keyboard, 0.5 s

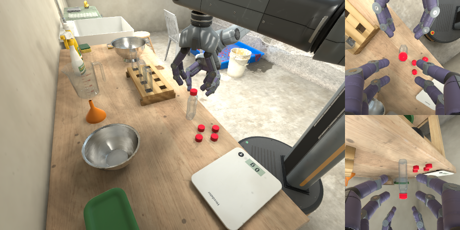R 118 394 617, -36 47 -81, 92 0 -40, 63, tips 22 -42 176, 22 41 176, -22 41 176, -22 -41 176. L 78 304 521, -1 100 1, 93 1 -36, 60, tips 22 40 176, 22 -39 176, -22 -39 176, -22 40 176. Camera 490, 1 67 75, 100 -2 0

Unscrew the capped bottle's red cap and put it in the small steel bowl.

R> a7 f10 s19 x10 thumb 0 6 -1 index 0 -5 0 middle 0 -5 0 ring 0 5 0 L> f16 e3 x12 thumb 0 -6 -1 index 0 7 0 middle 0 7 0 ring 0 -6 0
